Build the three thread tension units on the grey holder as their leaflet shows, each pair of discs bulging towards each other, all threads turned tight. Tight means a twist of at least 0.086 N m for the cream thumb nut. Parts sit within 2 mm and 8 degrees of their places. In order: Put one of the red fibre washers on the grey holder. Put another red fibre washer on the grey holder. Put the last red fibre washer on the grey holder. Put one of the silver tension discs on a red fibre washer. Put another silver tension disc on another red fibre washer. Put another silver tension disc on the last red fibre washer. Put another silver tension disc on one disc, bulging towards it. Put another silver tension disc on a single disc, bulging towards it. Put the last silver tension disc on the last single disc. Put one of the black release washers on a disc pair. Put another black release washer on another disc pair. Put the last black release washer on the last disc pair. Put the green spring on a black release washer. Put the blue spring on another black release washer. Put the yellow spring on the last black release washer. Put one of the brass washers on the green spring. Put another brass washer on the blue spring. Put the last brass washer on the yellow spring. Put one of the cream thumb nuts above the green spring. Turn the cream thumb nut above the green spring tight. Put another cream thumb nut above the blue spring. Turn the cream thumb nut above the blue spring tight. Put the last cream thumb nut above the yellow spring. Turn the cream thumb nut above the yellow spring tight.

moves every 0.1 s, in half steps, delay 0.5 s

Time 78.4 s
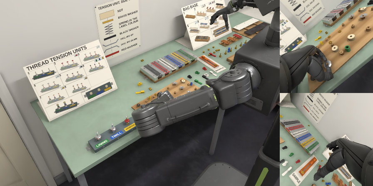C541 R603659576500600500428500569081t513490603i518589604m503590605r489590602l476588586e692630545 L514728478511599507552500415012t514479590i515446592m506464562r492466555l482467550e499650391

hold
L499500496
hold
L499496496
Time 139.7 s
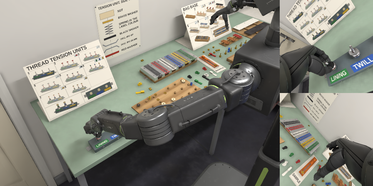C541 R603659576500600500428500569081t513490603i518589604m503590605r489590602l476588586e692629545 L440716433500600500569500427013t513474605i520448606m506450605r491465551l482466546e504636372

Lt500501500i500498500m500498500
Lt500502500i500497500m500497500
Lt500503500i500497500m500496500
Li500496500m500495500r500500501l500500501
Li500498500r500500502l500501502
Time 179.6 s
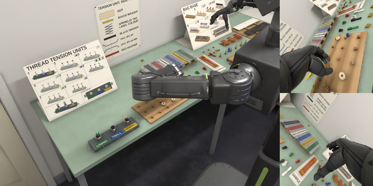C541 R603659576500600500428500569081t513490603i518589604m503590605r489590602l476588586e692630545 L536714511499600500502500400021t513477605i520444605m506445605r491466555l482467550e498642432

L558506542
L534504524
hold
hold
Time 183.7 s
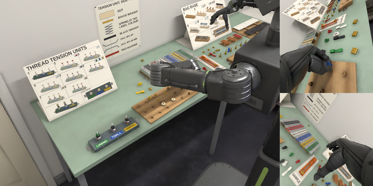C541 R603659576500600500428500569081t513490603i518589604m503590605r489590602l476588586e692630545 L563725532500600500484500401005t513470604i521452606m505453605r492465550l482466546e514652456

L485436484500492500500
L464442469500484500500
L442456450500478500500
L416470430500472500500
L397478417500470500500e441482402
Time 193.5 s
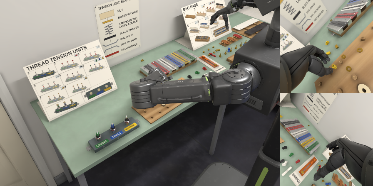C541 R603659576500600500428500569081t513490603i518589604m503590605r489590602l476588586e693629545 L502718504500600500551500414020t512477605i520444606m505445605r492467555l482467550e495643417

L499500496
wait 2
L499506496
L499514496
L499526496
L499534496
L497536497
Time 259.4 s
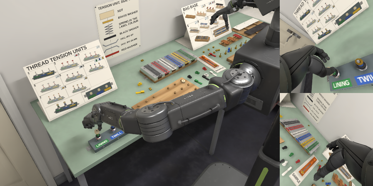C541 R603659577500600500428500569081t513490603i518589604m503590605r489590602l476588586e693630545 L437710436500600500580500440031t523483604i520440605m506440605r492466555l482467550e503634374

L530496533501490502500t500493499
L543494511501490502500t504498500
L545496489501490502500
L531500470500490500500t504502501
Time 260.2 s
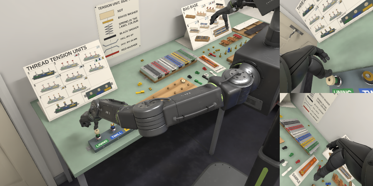C541 R603659576500600500428500569081t513490603i518589604m503590605r489590602l476588586e693629545 L436710440499600500586500448026t511478604i520440605m506440605r492466555l482467550e501634377

Lt494502500
Lt499499500
hold
hold
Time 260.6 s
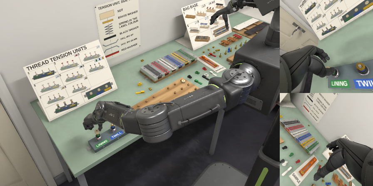C541 R603659576500600500428500569081t513490603i518589604m503590605r489590602l476588586e693630545 L439710435499600500588501452030t516482605i520440605m506440605r492466555l482467550e504635372

hold
L479498493
L457498489
L443498498e478492540
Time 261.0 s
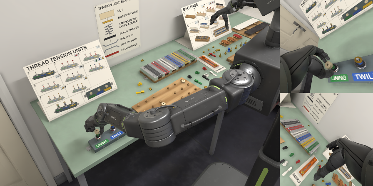C541 R602659576500600500428500569081t513490603i518589604m503590605r489590602l476588586e692630545 L440711434499600500588501452031t512483605i520440605m506440605r492466555l482467550e505635370

L446498509
L462498527t501497499
L480498541
L506498542t502497499
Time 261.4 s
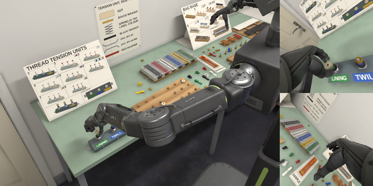C541 R603659576500600500428500569081t513490603i518589604m503590605r489590602l476588586e692630545 L438710433500600500588500452031t512483605i520440605m506440605r492466555l482467550e504635372

L526498534t502498500
L541498513t500500501
L546498493
L536498473t499501500
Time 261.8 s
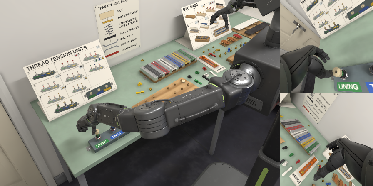C541 R602659576500600500428500569081t513490603i518589604m503590605r489590602l476588586e692630545 L431711436500600500588500452030t512482604i520440605m506440605r492466555l482467550e501634378

L521500459t499504500
L498500455t497506500
L476500459t495507501
L460500476t491506500
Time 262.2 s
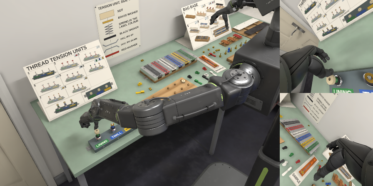C541 R603659576500600500428500569081t513490603i518589604m503590605r489590602l476588586e693630545 L435710440499600500588501452026t514478604i520440605m506440605r492466555l482467550e501634378

L453500495t488501500
L460502520t490493499
L478500540t495492499
L506498542500500500500t500495500
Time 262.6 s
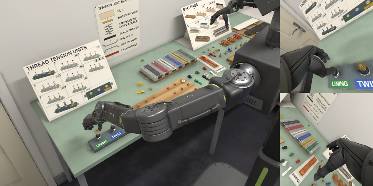C541 R603659577500600500428500569081t513490603i518589604m503590605r489590602l476588586e693630545 L437710435499600500588501452033t522485605i520440605m506440605r492466555l482467550e503634373

L529496535t503497500
L543496513t504499500
L546498493t504500500
L535500471
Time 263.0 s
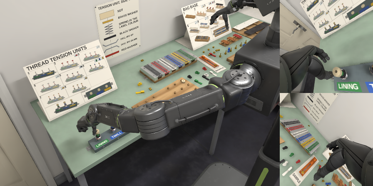C541 R602659576500600500428500569081t513490603i518589604m503590605r489590602l476588586e692630545 L431711436500600500588500452033t509485604i520440605m506440605r492466555l482467550e501634378

L519500457t501505501
L498500455e509496479
L476500459t496506501
L460502476t492505501
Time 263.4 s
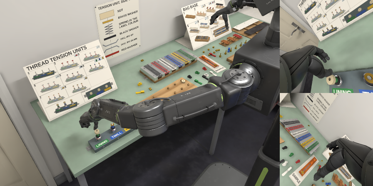C541 R603659576500600500428500569081t513490603i518589604m503590605r489590602l476588586e693630545 L435710440500600500588500452026t512478604i520440605m506440605r492466555l482467550e501634378

L453502495t492500500
L460502522t491493499
L478500540t495491499
L506498544t497491499
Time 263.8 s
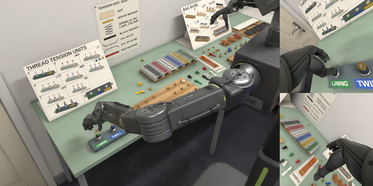C541 R603659576500600500428500569081t513490603i518589604m503590605r489590602l476588586e693630545 L437710435500600500588500452034t522485605i520440605m506440605r492466555l482467550e503634374

L529496535t501496500
L543496513t503499500
L546498493t504501500
L535500471
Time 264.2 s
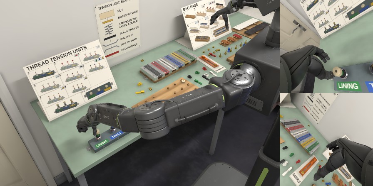C541 R602659576500600500428500569081t513490603i518589604m503590605r489590602l476588586e692630545 L431711436500600500588500452033t510485604i520440605m506440605r492466555l482467550e501634379

L520502459t501505501
L497502453t499506501
L476500459t496507501
L459502474t492506501
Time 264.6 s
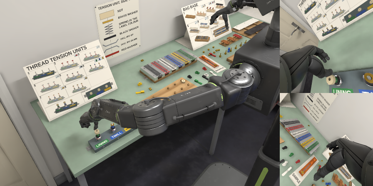C541 R603659576500600500428500569081t513490603i518589604m503590605r489590602l476588586e693629545 L435711440500600500588500452026t512478604i520440605m506440605r492466555l482467550e501634378

L453502495t490502500
L460502520t490493500
L478502540t493490499
L504500545t496490499
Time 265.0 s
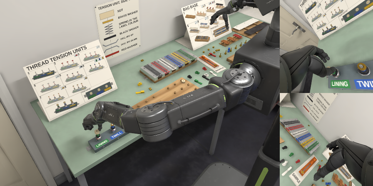C541 R603659576500600500428500569081t513490603i518589604m503590605r489590602l476588586e693629545 L437710435500600500588500452032t523484605i520440605m506440605r492466555l482467550e503634374

L529498535t498493499
L543496513t502497500
L545496491t504500500
L535498471t505503500
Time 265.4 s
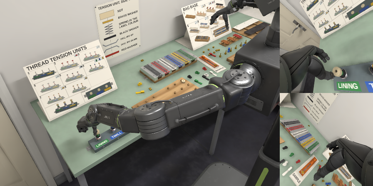C541 R602659576500600500428500569081t513490603i518589604m503590605r489590602l476588586e692630545 L431711436500600500588500452034t510486605i520440605m506440605r492466555l482467550e501635378

L523502458t503506501
L521502459t500509501
L523502464t496513502
L521502471t492516503
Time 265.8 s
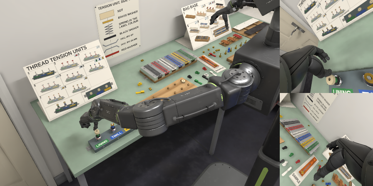C541 R603659576500600500428500569081t513490603i518589604m503590605r489590602l476588586e693629545 L435711440500600500588500452024t510476604i520440605m506440605r492466555l482467550e501634378

Lt490514502
Lt496503500
Lt500497499
Lt501495499
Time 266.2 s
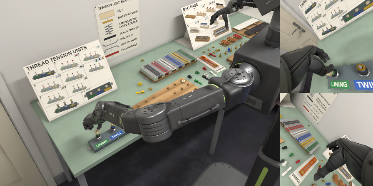C541 R603659577500600499428500569081t513490603i518589604m503590605r489590602l476588586e693629545 L439711436500600500588500452024t520476603i520440605m506440605r492466555l482467550e504635372

Lt501496500
L502498501
L504500515
L504500530
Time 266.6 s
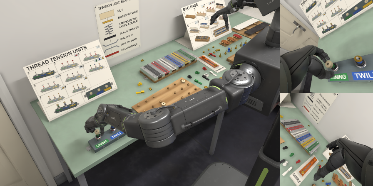C541 R602659576500600500428500569081t513490603i518589604m503590605r489590602l476588586e692630545 L440711433500600500588500452034t511486605i520440605m506440605r492466555l482467550e505635370

L494500531
L483498520
L482498497
L487498475
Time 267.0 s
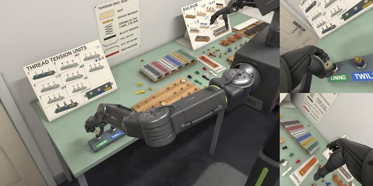C541 R603659576500600500428500569081t513490603i518589604m503590605r489590602l476588586e692630545 L441711434500600500588500452030t512482605i520440605m506440605r492466555l482467550e505635371

L484498465
L479498462
L493498467t493499499
L515500473t491498499
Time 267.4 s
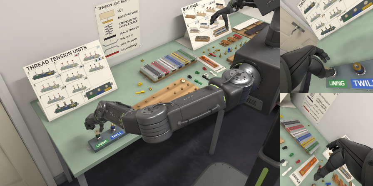C541 R603659576500600500428500569081t513490603i518589604m503590605r489590602l476588586e692630545 L439711438500600500588500452031t513483605i520440605m506440605r492466555l482467550e503635374

L525500487t488496499
L524500504t491495499
L518498512t498499500
hold
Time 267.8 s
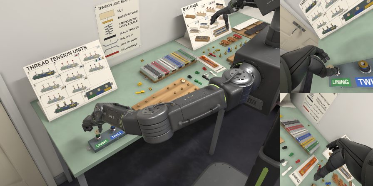C541 R603659577500600500428500569081t513490603i518589604m503590605r489590602l476588586e693629545 L437711434500600500588500452033t524485605i520440605m506440605r492466555l482467550e504635373

L506498507t503501501
hold
hold
hold
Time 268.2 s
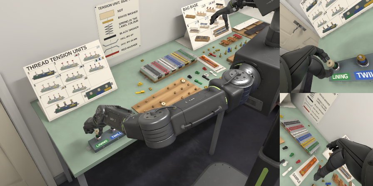C541 R602659576500600500428500569081t513490603i518589604m503590605r489590602l476588586e692630545 L440711433500600500588500452029t510481604i520440605m506440605r492466555l482467550e505635370

Lt500497500i500502500m500502501
Lt500494500i500505500m500504501
Lm500504500
Lt500495500i500505500m500506500
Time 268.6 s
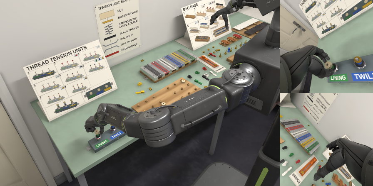C541 R603659576500600500428500569081t513490603i518589604m503590605r489590602l476588586e692630545 L440711434500600500588500452030t513482605i520440605m506440605r492466555l482467550e505635370

Lt500495500i500505500m500506500
Lt500495500i500505500m500505500
Lt500500499i500505500m500501500
Lt500497499i500501500m500503499
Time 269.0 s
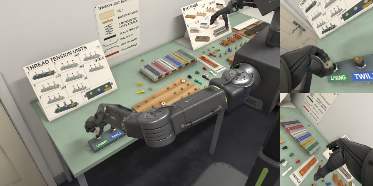C541 R603659576500600500428500569081t513490603i518589604m503590605r489590602l476588586e692630545 L440711434500600500588500452022t513477605i520444605m506443606r492466555l482467550e505635370

Lt500490497i499503499m499506498r500500499l500500499
Lt501483495i498506497m499508496r500500497l500500498
L502498499500502500500t501485496i499505498m499507497l501500498
L502498499500516500500i499505498m500507497l501500498
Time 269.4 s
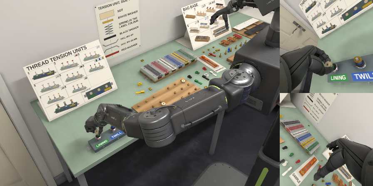C541 R603659576500600500428500569081t513490603i518589604m503590605r489590602l476588586e692630545 L440711434500600500588500452016t513476605i521448606m506446606r492466555l482467550e505635370

L502498499500530500500i499506498r499500498l501500498
L502498499500542500500t501486495r499500498l500500498
L502498499500548500500r500500498l500500498
L501498498500552500500t500485495m500508497r500500498l500500498
L502498499501552502500t498487496m500507497r500500498
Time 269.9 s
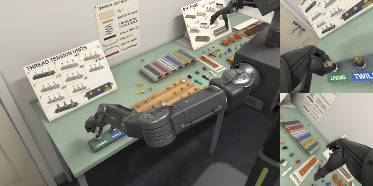C541 R603659576500600500428500569081t513490603i518589604m503590605r489590602l476588586e692630545 L441711434500600500587500451013t513474605i520449605m505448605r492466553l483467548e505635370

L502498499501552502500r500500498l500500498
L502498499501552502500
L502498499500554500500
L502498499500554500500t495488496m500506498r500499499l500499499e486508525
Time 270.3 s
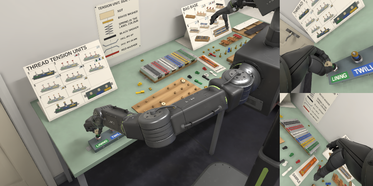C541 R602659576500600500428500569081t513490603i518589604m503590605r489590602l476588586e692630545 L441711433500600500573499432013t515473604i520448605m505448605r492466550l482467546e505635370

L502498499502554499500t494487496i499507498
L502498501502554501500t494486495i499508498
L502498499502554501500t494484494i499509497m500507497r500499499l500499500
L502498501501554502500t493483494i499510497
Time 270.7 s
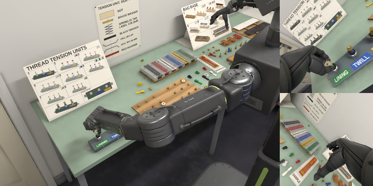C541 R603659576500600500428500569081t513490603i518589604m503590605r489590602l476588586e692630545 L440711433500600499552499414012t516473604i520448605m505448605r492466548l482467544e504636372

L502498501500554500500
L502498501500552500500r499499500
L502498501500542500500
L500496500500532500500t491483493i498507497m501507497
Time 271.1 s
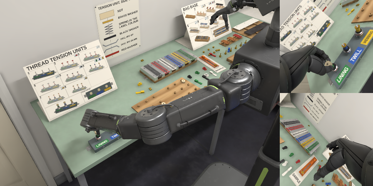C541 R603659576500600500428500569081t513490603i518589604m503590605r489590602l476588586e692630545 L440711433500600500526500403012t517473604i520448605m505449605r492465548l482466543e502638376

L502498501500524500500
L502498501500520500500
L502496501500518500500
L500496500500518500500
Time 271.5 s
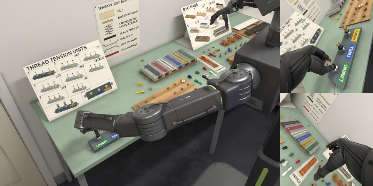C541 R603659576500600500428500569081t513490603i518589604m503590605r489590602l476588586e692630545 L441711433500600500499500400011t517472604i521449605m504449605r491464547l482465543e500641381

L500498500501518502500
L502498499500498500500
hold
hold
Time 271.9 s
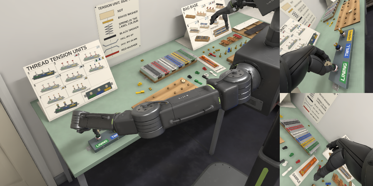C541 R603659576500600500428500569081t513490603i518589604m503590605r489590602l476588586e692630545 L441711433500600500487500401011t517472604i520449605m505449605r491464547l482465543e499642385

hold
hold
Lt495488496i499506498m500505498
Lt497496499i500502500m500502500
